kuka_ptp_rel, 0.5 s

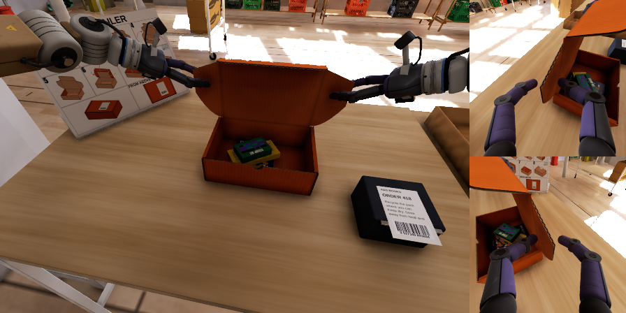R joints 115 36 -125 73 -4 31 -168, 624 -156 189, 46 75 -47, 85 -52 -1, 34, tips 0 -25 146, 0 25 147. L joints 114 34 -131 63 5 41 -166, 634 175 191, 42 -78 -47, -88 -47 0, 34, tips 0 25 146, 0 -25 147. Torso joints 413. Base. Head 9 44. Camera 113 12 446, 71 11 -70, 15 -99 0

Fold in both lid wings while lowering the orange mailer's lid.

R: PTP_REL {A1 0.26, A2 0.28, A3 -0.06, A4 0.56, A5 -0.10, A6 -0.21, A7 0.00}
R: GRIP(33.7)
L: PTP_REL {A1 0.14, A2 0.29, A3 -0.11, A4 0.26, A5 0.00, A6 0.05, A7 -0.10}
L: GRIP(33.8)
